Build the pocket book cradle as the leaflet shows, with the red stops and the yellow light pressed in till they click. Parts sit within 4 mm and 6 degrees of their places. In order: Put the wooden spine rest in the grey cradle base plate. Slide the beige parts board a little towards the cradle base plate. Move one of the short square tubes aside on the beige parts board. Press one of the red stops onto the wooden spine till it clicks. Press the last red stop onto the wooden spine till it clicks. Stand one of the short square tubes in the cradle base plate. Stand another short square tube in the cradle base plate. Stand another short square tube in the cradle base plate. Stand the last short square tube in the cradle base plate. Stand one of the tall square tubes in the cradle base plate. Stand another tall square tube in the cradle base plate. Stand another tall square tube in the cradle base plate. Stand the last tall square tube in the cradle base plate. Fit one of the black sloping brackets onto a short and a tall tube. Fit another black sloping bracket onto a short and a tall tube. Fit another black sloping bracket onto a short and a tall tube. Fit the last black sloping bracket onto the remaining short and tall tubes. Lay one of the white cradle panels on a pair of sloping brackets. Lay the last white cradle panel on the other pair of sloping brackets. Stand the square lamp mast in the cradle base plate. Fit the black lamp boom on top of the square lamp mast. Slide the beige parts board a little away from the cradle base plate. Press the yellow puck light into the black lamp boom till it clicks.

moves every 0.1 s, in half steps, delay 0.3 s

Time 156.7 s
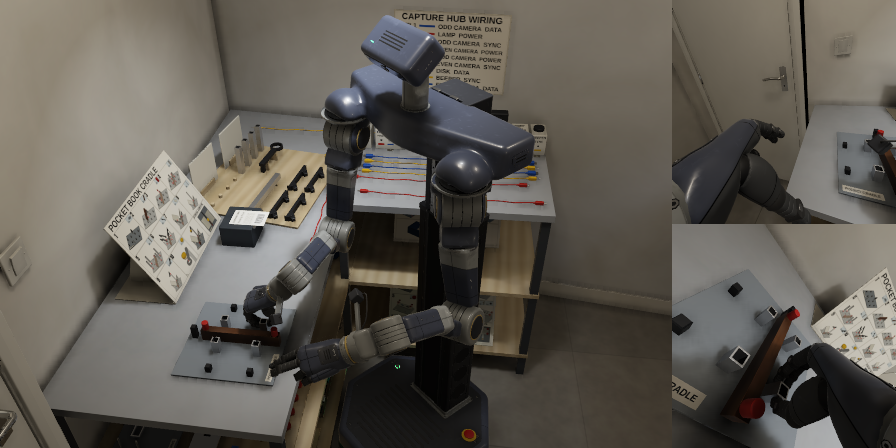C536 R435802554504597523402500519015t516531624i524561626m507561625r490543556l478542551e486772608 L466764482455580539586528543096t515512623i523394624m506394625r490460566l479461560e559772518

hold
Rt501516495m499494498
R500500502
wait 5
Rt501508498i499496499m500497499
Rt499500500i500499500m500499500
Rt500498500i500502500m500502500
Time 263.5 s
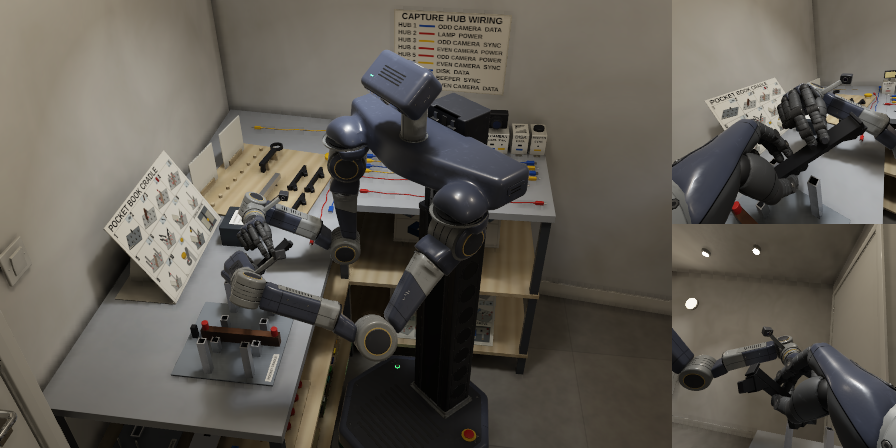C536 R445753566542543420475421444006t516534625i524555626m507555625r490543556l478542551e492794623 L434761557518581556563534430022t515472624i524436626m506434625r490460567l479461559e508761498

Lt500499499i500503499m500499500
Lt501492498i499507499m499502499r500500499
Lt501484495i499509497m499505497r500500497l500499498
Lt502480494i498511497m500508497l501500497
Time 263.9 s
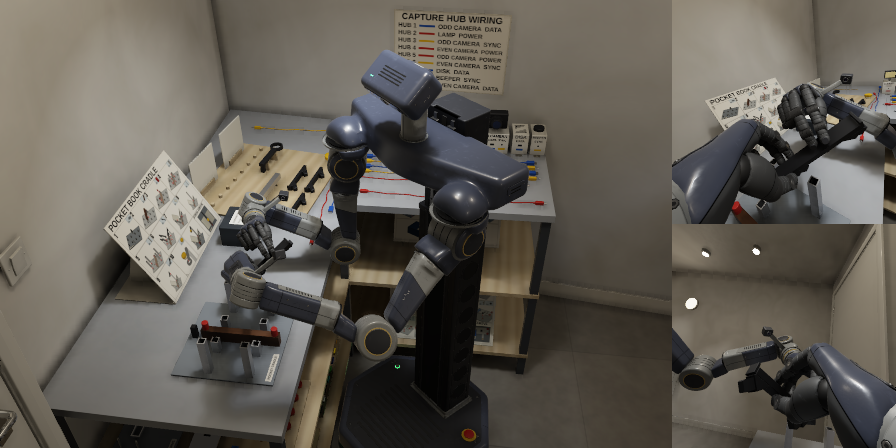C536 R445753566542543420475421444006t516534625i524555626m507555625r490543556l478542551e492794623 L434761557518581556563534430018t515470625i524437626m507437626r490460567l479461559e508761498

Li498511496r500500497l501500497
Lr500500497l501499498
Rt501516494 Lm499508497r500500497l500500498
Lr500500497l500500498
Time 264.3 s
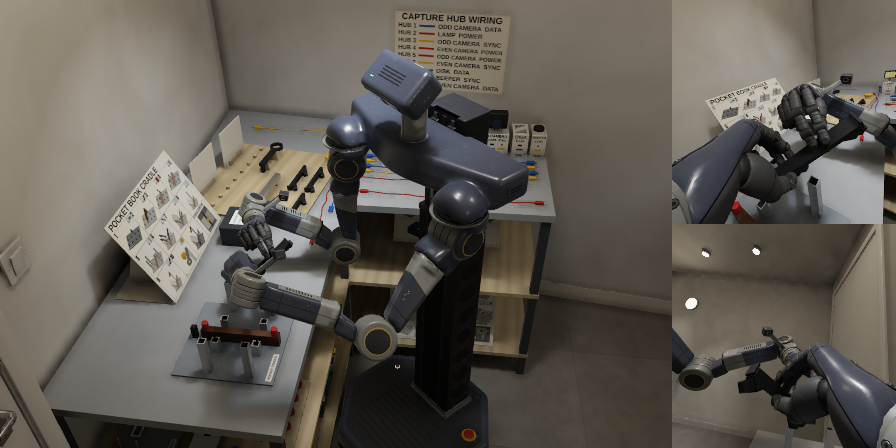C536 R445753566542543420475421444006t516534625i524555626m507555625r490543556l478542551e492794623 L434761557518581556563534430015t515469624i524439626m506438625r490460564l479461557e508761498

hold
Rt501512496i499494498m499495498 Lm500507497r500500497l500499498
Rt500504499i500498499m500498499
Rt500499500i500501500m500501500
Rt500498500i500502500m500502500 Lr500499498l500499498
Rt500497500i500504500m500504500
Rt500497500i500505500m500505500
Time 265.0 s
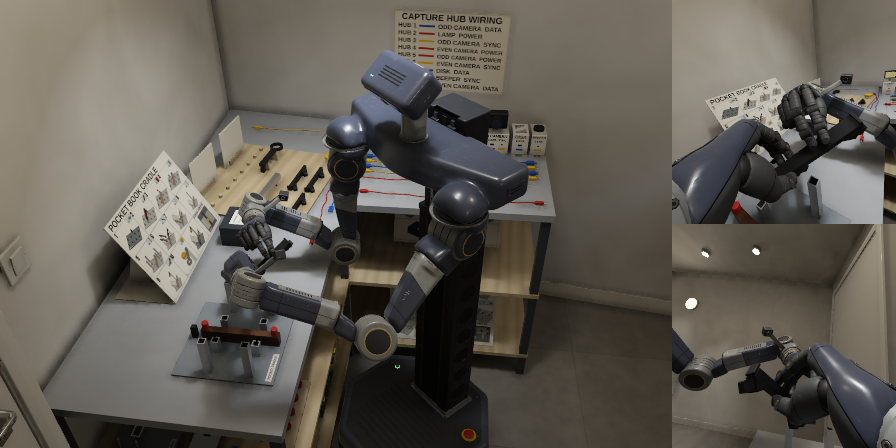C536 R445753566542543420475421444007t515533624i525555626m506555626r490543556l478542551e492794623 L434761557518581556563534430015t515468624i524439626m506439625r490460559l479460553e508761498

Rt500495500i499509500m500508500r500498504l500500503 Lr499499499
Rm500506500r500499504l500499503
Rt500498500r500498507l501498506
Rt500502500l500499503 Lr500498499l500499500
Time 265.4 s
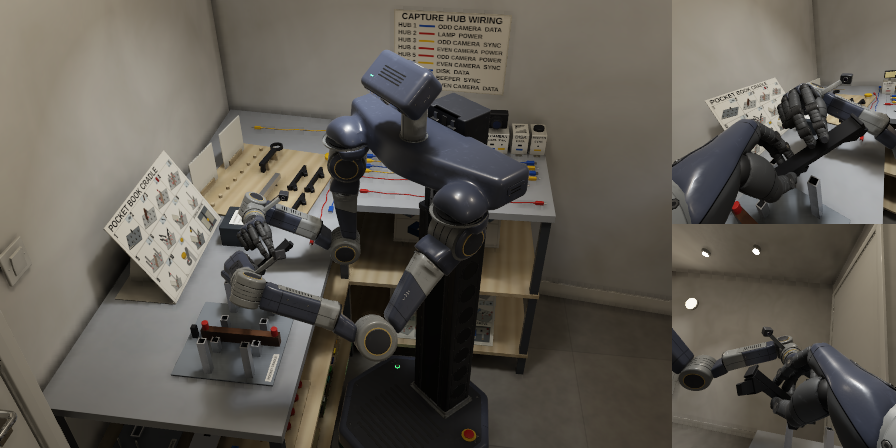C536 R445753566542543420475421444015t515530625i525559626m507559626r490543556l478542551e492794623 L434761557518581556563534430015t515469624i524439626m506438625r491459557l478459551e508761498

R501498504i500500499r500500504l500500503
R494490520r500500502l500500502
R483480538t500497500i500503500m500503500r500500502
R468472557502502502500i500503500e452494515
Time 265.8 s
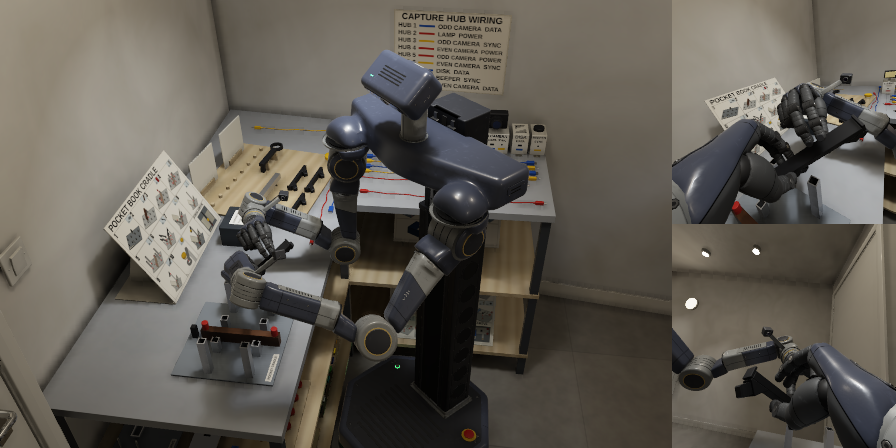C536 R445753566542543420475421444024t515527625i524566626m507565626r490541563l479540556e492794623 L434761557518581556563534430015t515469624i524439626m506438625r490458556l478459551e508761498

R456472568504508501500r500499502l500500501
R446486568511518502500 L502500502
R441502562515526503500
R438512559517530505500l501499501
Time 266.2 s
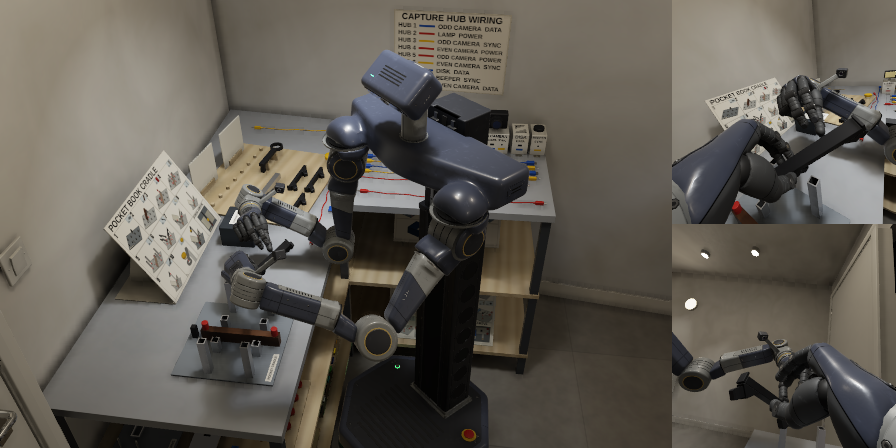C536 R440750573541544420475421444026t515526625i524567625m507567626r490541565l478540558e486793624 L434761557518581556563534430015t515469624i524439626m506438625r490457556l478458551e508761498

R438512557519532504500 L502498498498498500500
R438512557519534504500 L496498491490494502500
R438512559520534506500 L489498484483490505500
R442512560519532504500 L486500480475486507500
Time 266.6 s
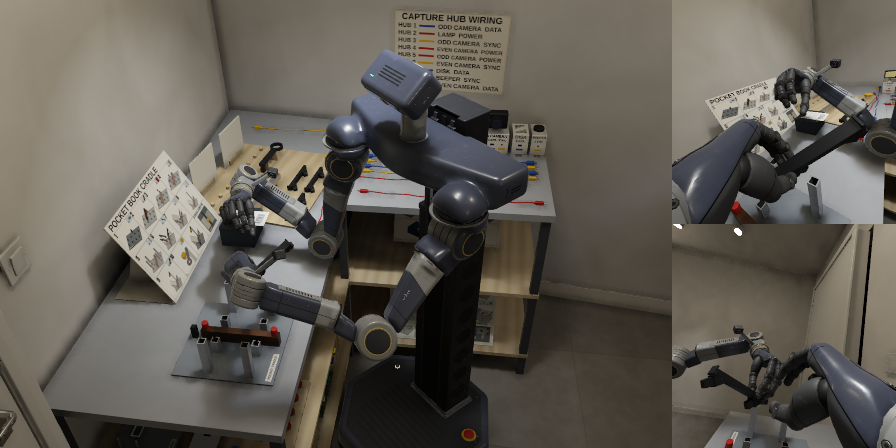C536 R427750588526552419466426442028t515525625i524568625m507568626r490540566l478540559e477791628 L434761557518581556563534430015t515469624i524439626m506438625r490457556l478458551e508761498

R449510563519532502500 L483502477471482508500
R456508570521532502500 L481500477471482510500
R460506575521534502500 L481500477471482510500e496474480
R467506580521534502500 L481502477469482508500e495472483
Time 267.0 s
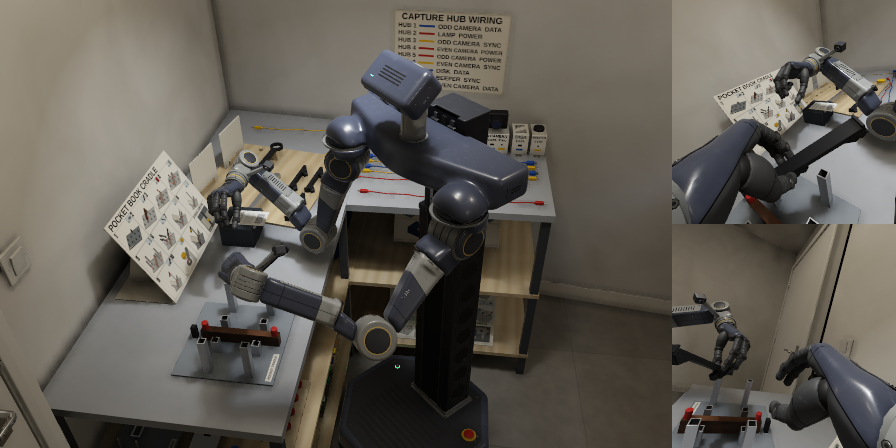C536 R412753601505564423454433441028t515525625i524568625m507568626r490540567l479539560e471788632 L431762554512588547567528431015t515469624i524439626m506438625r490457556l478458551e508759496

R474504585520532500500 L481502477469482508500
R481502589522532498500 L481502477471484508500
R486502594522532496500 L479502478471484510500
R493498599520530496500e493486540 L479502478469482510500
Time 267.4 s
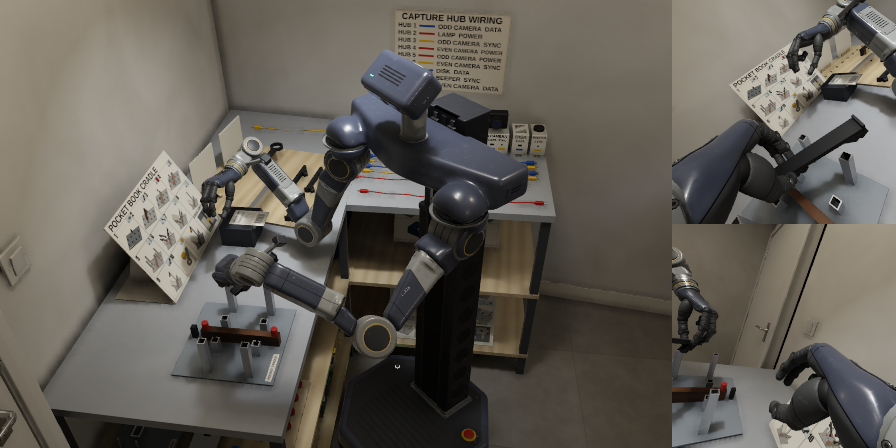C536 R402756618486575435440442445028t515525625i524568625m507568626r490540567l479539560e468786637 L426763548501596527575517436015t515469624i524439626m506438625r490457556l478458551e508754493

R499498602520530496500 L482504479469482508500
R504498603522530496500 L482502479471482508500
R506496603521530494500 L481502477471482510500
R508496604519530494500 L479504476469482510500
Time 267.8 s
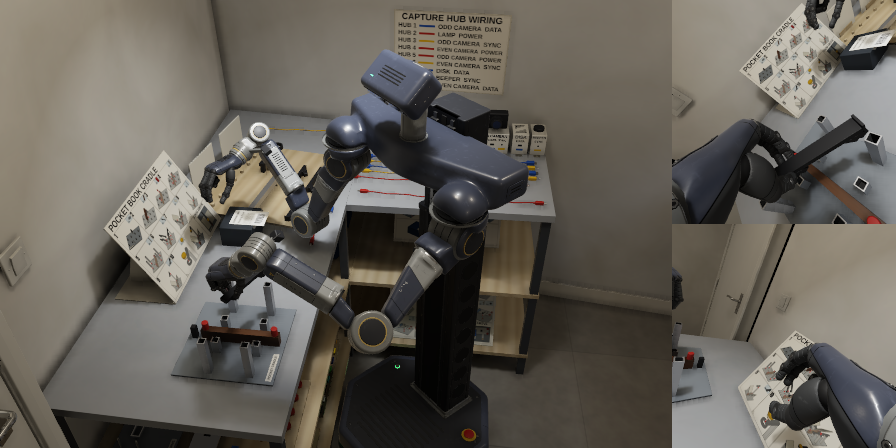C536 R398757639475584452426451453028t515525625i524568625m507568626r490540567l479539560e466783645 L420764542492600504582509443015t515469624i524439626m506438625r490457556l478458551e506750491

R510498604519530494500 L479506478469484508500
R514502603519530492500 L480504479471484508500
R520506602519530492500 L479504478471482510500
R529510598519530492500 L479506478469482510500
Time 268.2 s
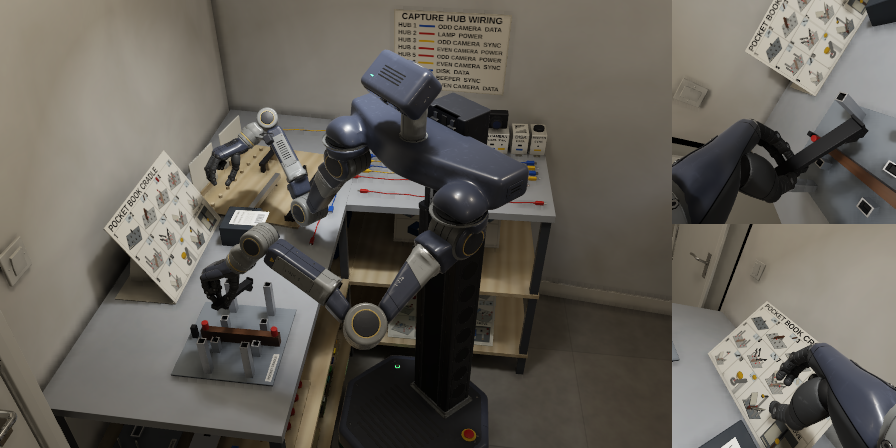C536 R399757663470591471415461465028t515525625i524568625m507568626r490540567l479539560e465779653 L415765537487597480589503454015t515469624i524439626m506438625r490457556l478458551e503745492

R537514595518530490500 L479506476469482508500e479480518
R544516591518530488500 L479504478471482508500e478478521
R552520590516528487500 L479506478471482508500e478482525
R557524585514526487500 L479506478471484510500
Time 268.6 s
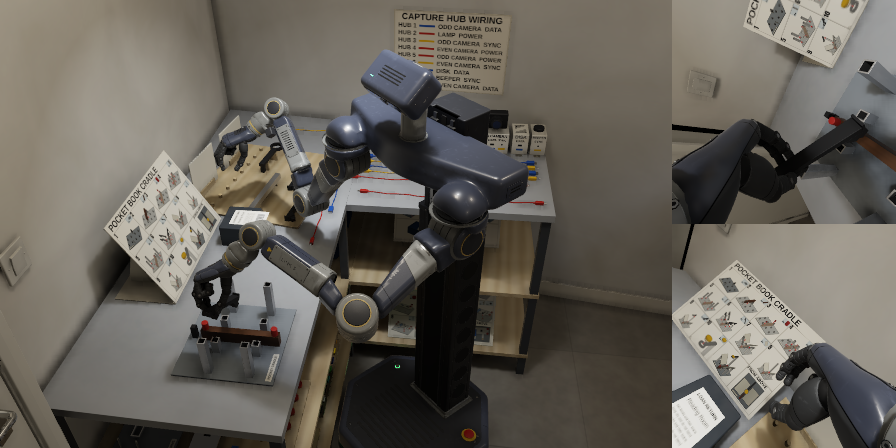C536 R403759687472595490407470480028t515525625i524568625m507568626r490540567l479539560e467776660 L410766531485589457594500466015t515469624i524439626m506438625r490457556l478458551e499742495

R562528580514526487500 L482510481475486509500
R569530572514526487500e512508498 L489528488483492505500
R575532569511524486500e494506491 L497540494492496502500
R576534565511524486500e488504488 L502530498t504482494
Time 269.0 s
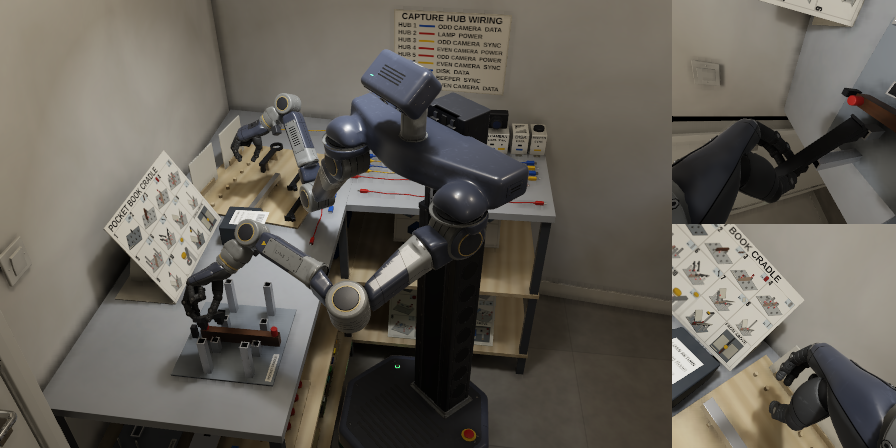C536 R414764707481598507402481498028t515525625i524568625m507568626r490540567l479539560e472776664 L404767525487576437598499479015t515469624i524439626m506438625r490457556l478458551e495738500

R576534565511524486500e490502492
R574534567509524486500e486498492
R572540566509522486500e491500494
R556560548508518488500e498510480
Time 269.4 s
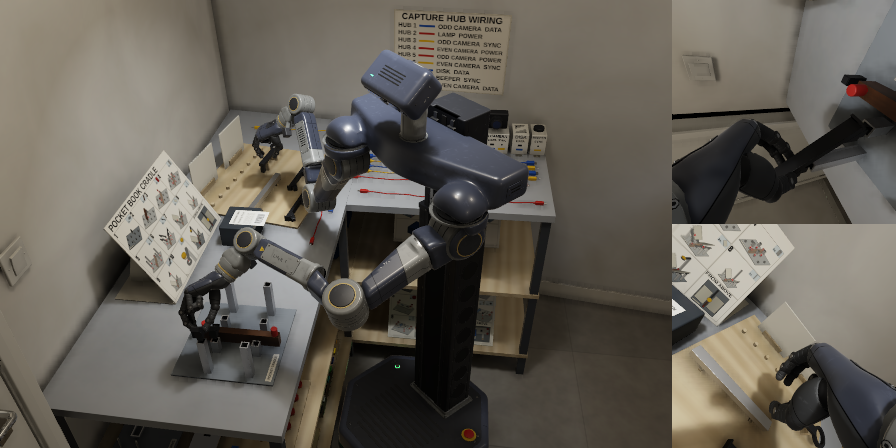C536 R430771723493598518402491515028t515525625i524568625m507568626r490540567l479539560e472777663 L403773523488571430599500483015t515469624i524439626m506439625r490457556l478458551e494740503

R539580531504512491500e502522467
R517580515503506495500
R505568503
R502538500 Lt501482494
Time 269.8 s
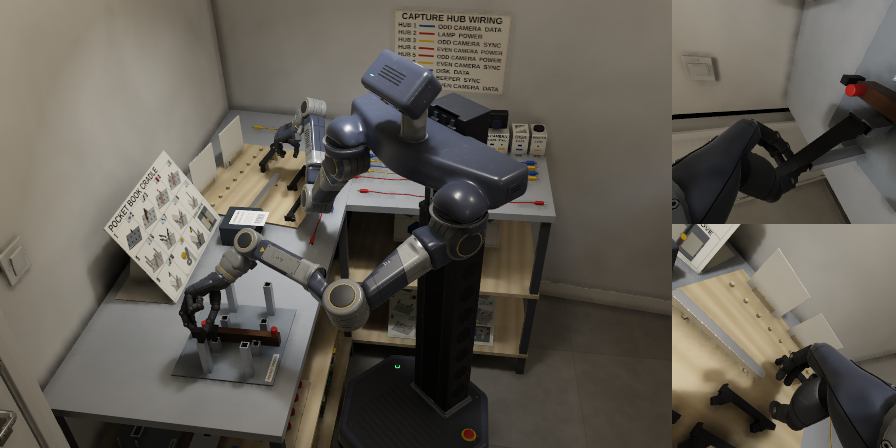C536 R445781736506597523405499531028t515525625i524568625m507568626r490540567l479539560e471778660 L403773523488571430599500483015t516469624i524439626m506439625r490457556l478458551e494740503

hold
hold
hold
hold
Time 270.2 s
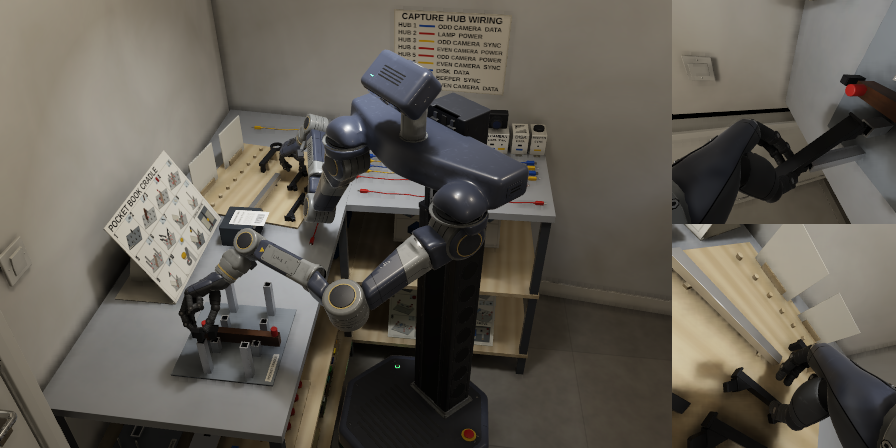C536 R447795738509597524406501533028t515525625i524568625m507568626r490540567l479539560e473782655 L403774523488571430599500483015t516469624i524439626m506439625r490457556l478458551e494741503

hold
L502500500498500502500
hold
L502500502498502500500
L502500502498502500500
L502504502
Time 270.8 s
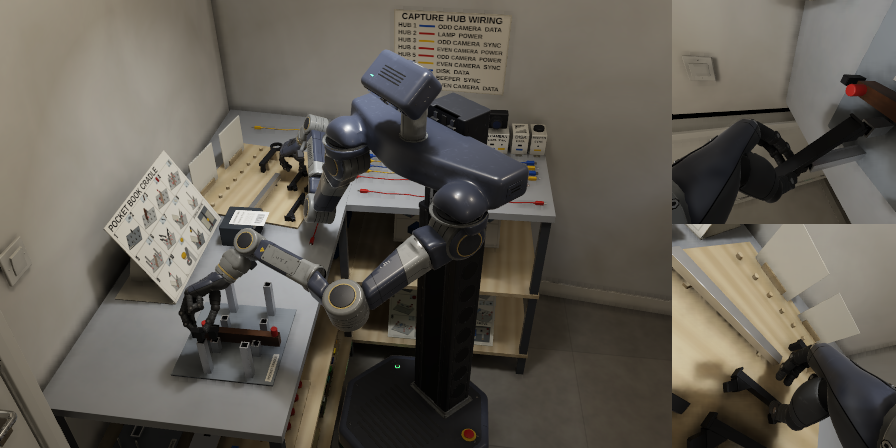C536 R447795738509597525406500533028t515525625i524568625m507568626r490540567l479539560e473782655 L402774523488570430599500483015t516469624i524439626m506439625r490457556l478458551e494741503

L504506499
L504506499500500502500
L502506500
L502508500
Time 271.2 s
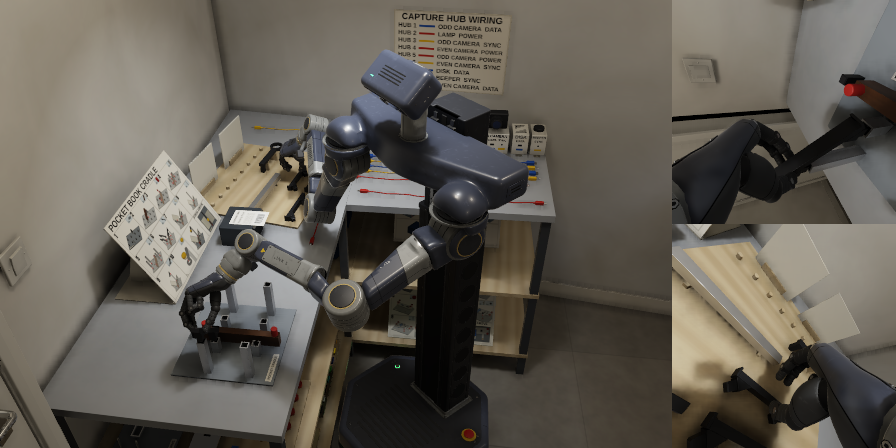C536 R447795738509597525406500533028t515525625i524568625m507568626r490540567l479539560e473782655 L402774524487570429598500482015t516469624i524439626m506439625r490457556l478458551e494741503

L504508499
L504508499
L502508500
L502508500
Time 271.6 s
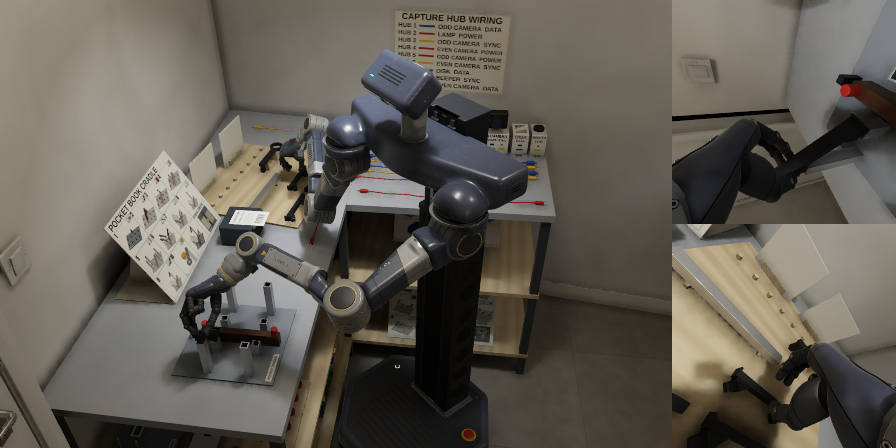C536 R447795738509597525406500533028t515525625i524568625m507568626r490540567l479539560e473782655 L402776523486570429598501482015t515469624i524439626m506439625r490457556l478458551e494742503

L504506499
L504504499
hold
hold
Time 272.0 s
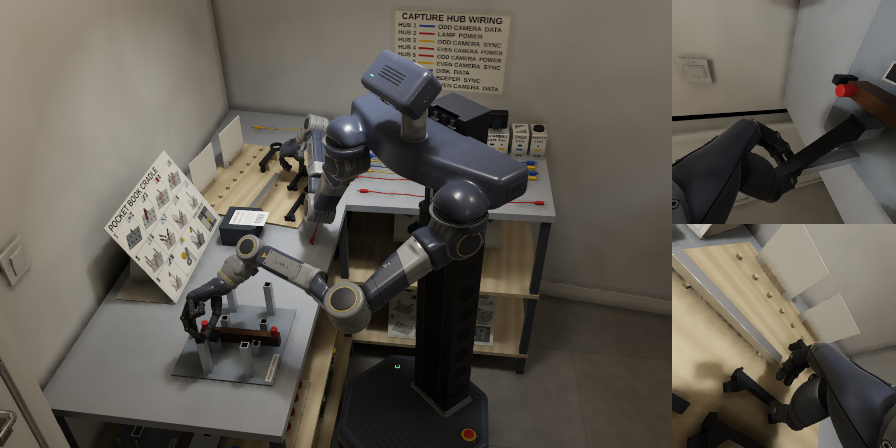C536 R447795738509597525406500533028t515525625i524568625m507568626r490540567l479539560e473782655 L402778524486570429598501482015t515469624i524439626m506439625r490457556l478458551e494743503

R502520498
R502538498
R502540498
R502532498
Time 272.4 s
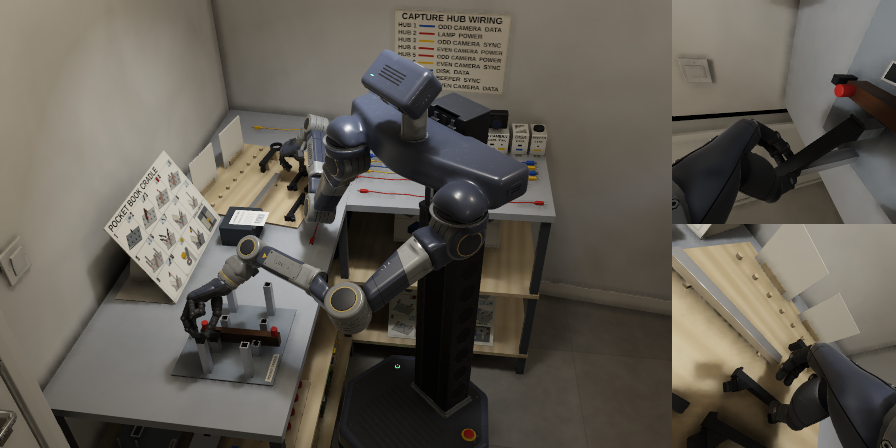C536 R447796738509596525406500533028t515525625i524568625m507568626r490540567l479539560e473782655 L402778524486569429598501482015t515468624i524439626m506439625r490457556l478458551e494743503

R504528497
R504522499
R502512500
hold
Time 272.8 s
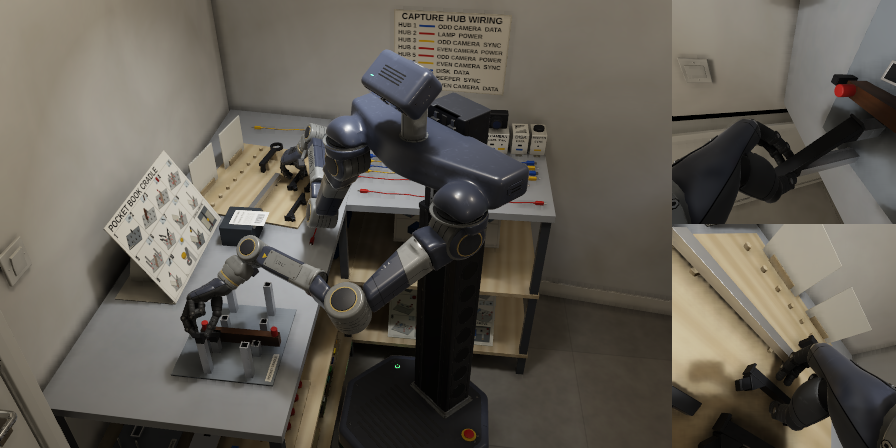C536 R447804738509597524406500533028t515525625i524568625m507568626r490540567l479539560e475784651 L402778524486569429598501482015t515468624i524439626m506439625r490457556l478458551e494743503

hold
Rt500505500i500496500m500495500
Rt500506500m500494500 Lt504482494
Rt500506500i500496500m500494500
Rt500505500i500495500m500494500
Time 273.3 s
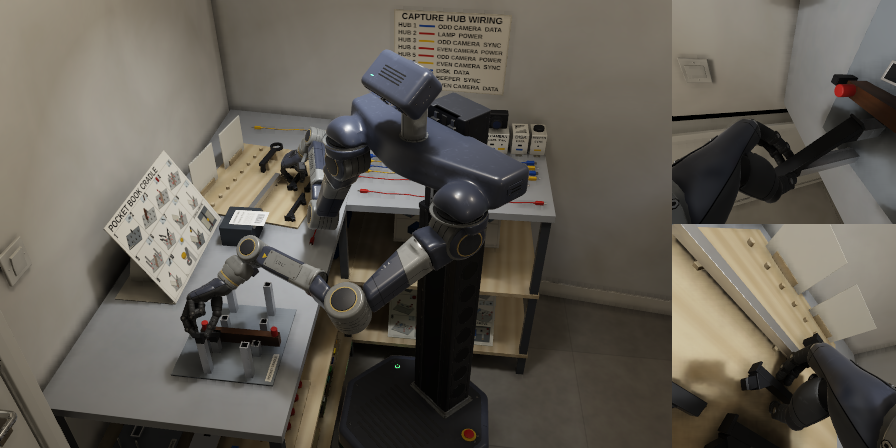C536 R447807738509597524406500533028t515525625i524568625m507568626r490540567l479539560e475785650 L402778524486569429598502482015t515468624i524439626m506439625r490457556l478458551e494743503

R502500500t500505500m500494500
Rt500505500i500495500m500494500
Rt500505500i500495500m500494499
Rt500501499i500495500m500499499
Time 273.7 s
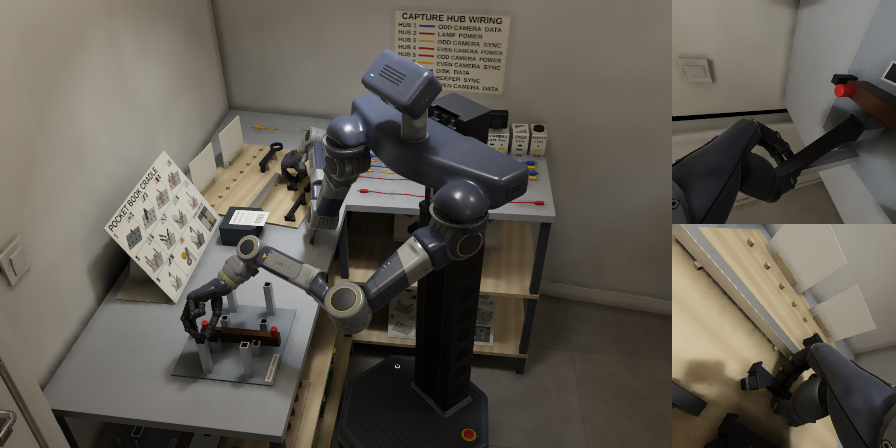C536 R447807738509597525406500533016t515531625i524563625m507561626r490540567l479539560e475785650 L402778524486569429598501482015t515469624i524439626m506439625r490457556l478458551e494743503

Rt500500499i500495500
Rt500506498i500499499m499496498
Rt501512497i499498498m499494498r500501498l500500498
Rt502518495i499496498m499492497r500500497l500500497
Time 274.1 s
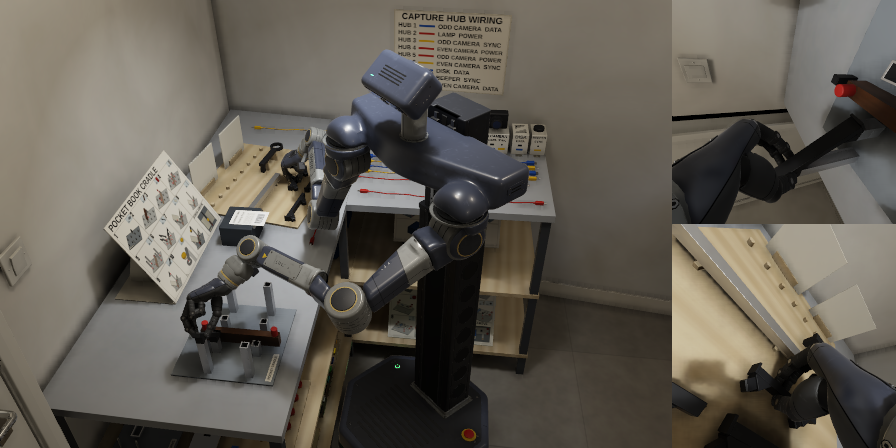C536 R447807738509597525406500533008t515534625i524558626m507557626r490540567l479539560e475785650 L402778524486569429598501482015t515469624i524439626m506439625r490457556l478458551e494743503

R502496500t502517495i499493498m500492497l501500497
R502486500m500491496r500500497l501500497
R502474500t501515495i498492497r500500497
R502464500r500500497l500500498
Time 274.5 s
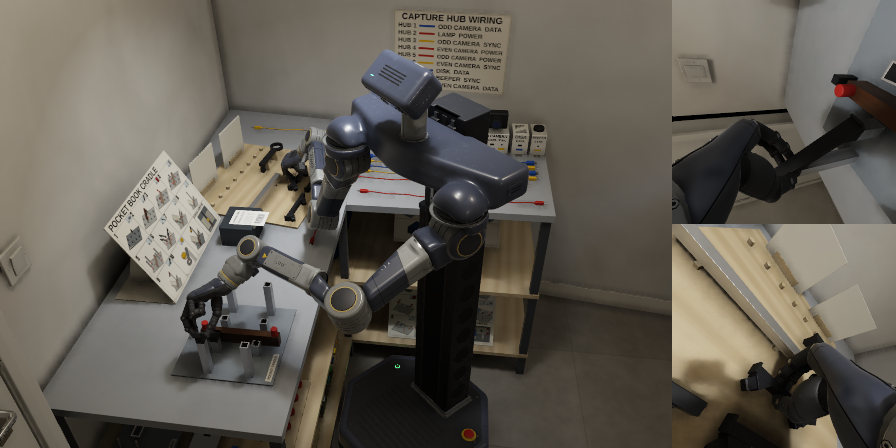C536 R447807738509597525406500533007t515535624i524557625m506557626r490540565l479539559e475785650 L402778524486569429598501482015t515469624i524439626m506439625r490457556l478458551e494743503

R502462498r500500497l500500498
R502474500
R502490500r500500497l500501498
hold
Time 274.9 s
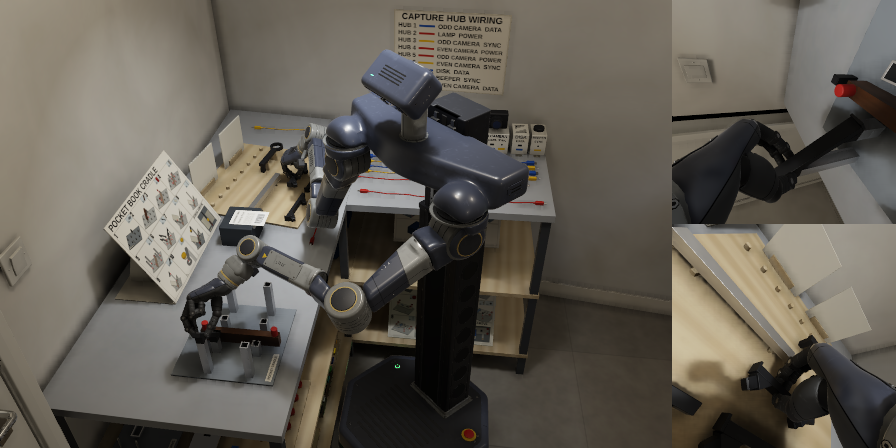C536 R447802738509597525406500533006t515536625i524557625m507557626r491540561l479539555e474784652 L402778524486569429598501482015t515469624i524439626m506439625r490457556l478458551e494743503

hold
Ri499493498r499501499l500501499
L502498500500500500500
hold
Rm499490495r500501499l500501499
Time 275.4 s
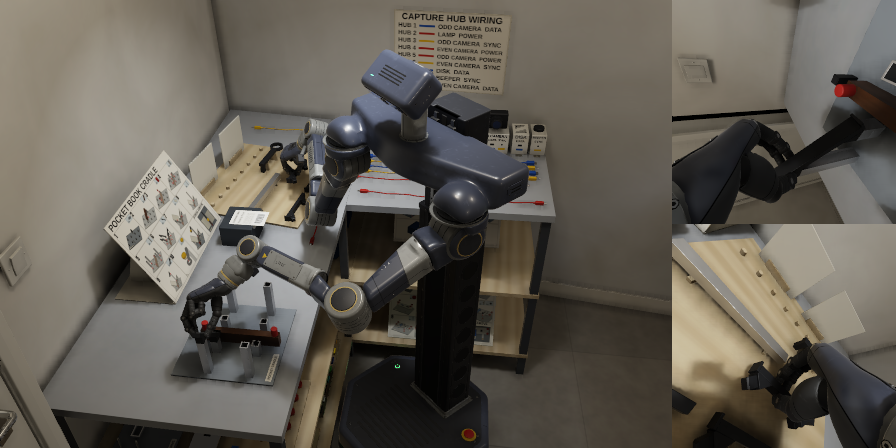C536 R447799738509597525406500533006t515536625i523557625m507557626r491540558l479540553e474783653 L402778524486569429598501482015t515469624i524439626m506439625r490457556l478458551e494743503

hold
L504500499t503484495i498509497m500506498
Rr500502499 Lt501493498i499504499m500502499
Lt500501500i500499500m500499500
Lt500502500i500498500m500498500
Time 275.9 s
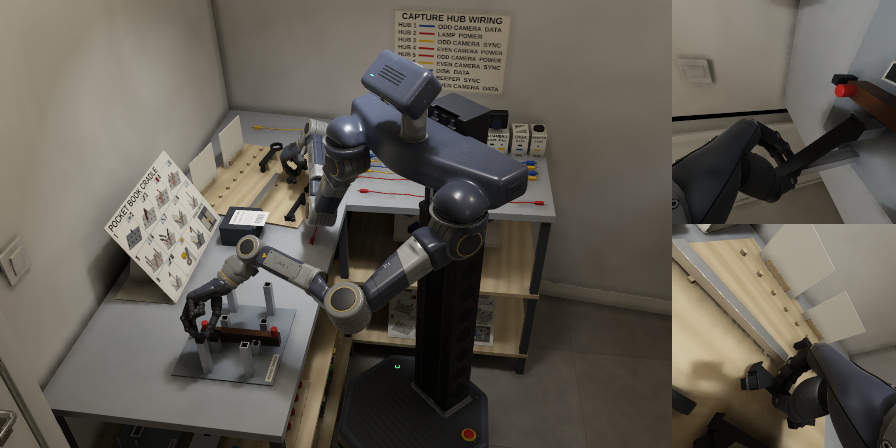C536 R447799738509597525406500533006t515536625i524557626m508556626r490541557l478542551e474783653 L402778524486569429598501482015t516469624i524439626m506439625r490457556l478458551e494743503

Lt500503500i500497500m500497500
Lt500504500i500496500m500496500
Lt500506500i500493500m500495500r500502504l501502502
Lt500504500m500496500l500501503
Li500497500m500497500r500502507l501502506
Ll500501504
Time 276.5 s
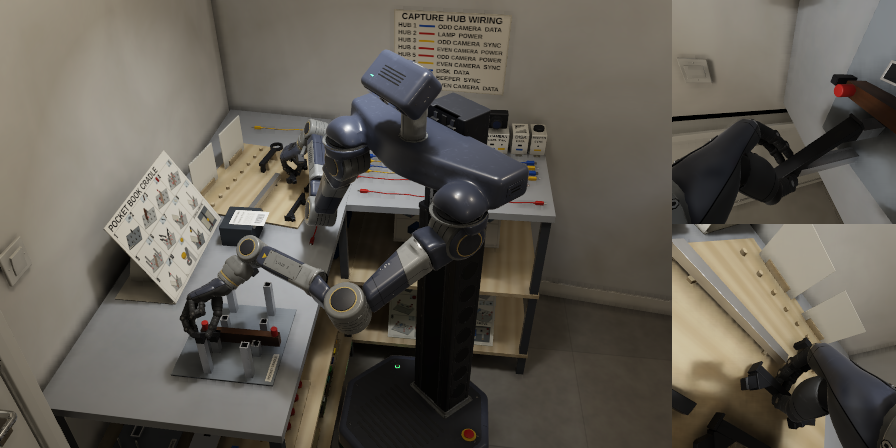C536 R447799738509597525406500533006t515536625i524557626m508556626r490543556l478542551e474783653 L402779524486569429598501482022t515472624i524435626m506435625r490457556l478458551e494743503

R502498498500500502500 L502496500r500500504
R493488473505494507500 L502478500r500500502l500500502
R481476443511488512500 L502456500t500502500i500498499m500498500r500500502
R470468420515482515500 L504432497t500503500i500497499m500496500r500500502
